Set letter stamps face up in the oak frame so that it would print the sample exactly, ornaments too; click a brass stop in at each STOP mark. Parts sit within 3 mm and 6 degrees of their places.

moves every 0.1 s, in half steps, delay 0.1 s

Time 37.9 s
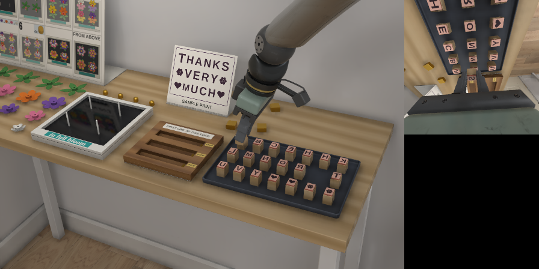C533 R512665489474596513455500411021e572551424

R406500551
R407500553
R406500551501502502500
R406500551
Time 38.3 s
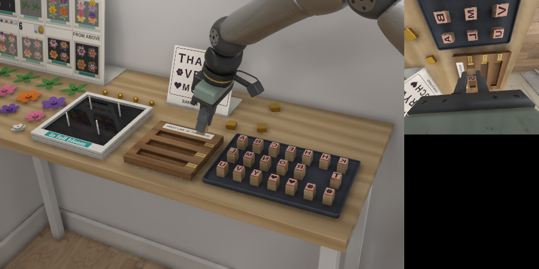C533 R491665500474596513455500411021e559565430

R410502550
R424510542
R439520532
R465522520
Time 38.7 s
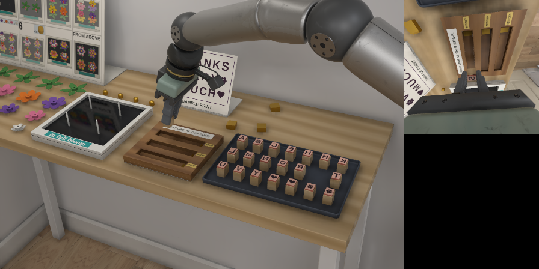C533 R473667510474596513455500411021e549585438

R488520509
R498512501
hold
R500502500
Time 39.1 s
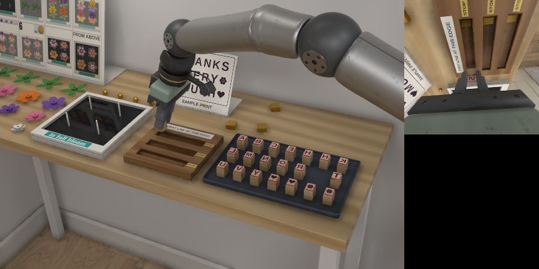C533 R470670512474596513454500411021e546593441

hold
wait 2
R499506503
R500512504499502498500
R499514503
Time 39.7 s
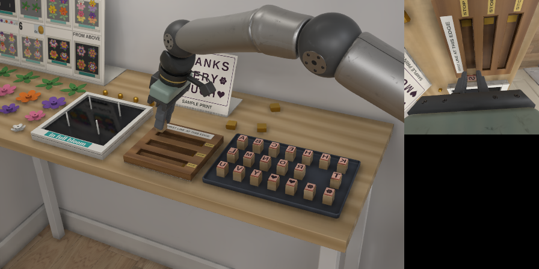C533 R470671512473596513455500411021e546593441

R498510501
R500510500
R500512500
R500510500
